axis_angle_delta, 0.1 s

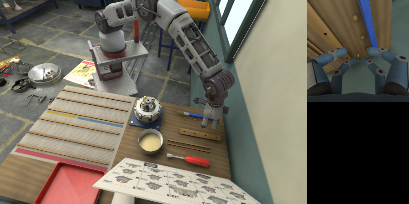R 1026 257 51, 14 23 -96, -54 84 12, 42, tips 18 -30 131, 18 28 130, -18 12 146, -18 -10 146. Camera 1223 -175 626, -56 31 -77, 43 90 5

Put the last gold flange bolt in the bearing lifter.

position: -1.1 -1.9 1.4; rotation: 0.02 0.33 -0.94 19.1; gripper: 4.2; thumb: 0.0 0.0 0.0; index: 0.0 0.0 0.0; middle: 0.0 -0.6 -0.2; ring: 0.0 0.6 -0.3
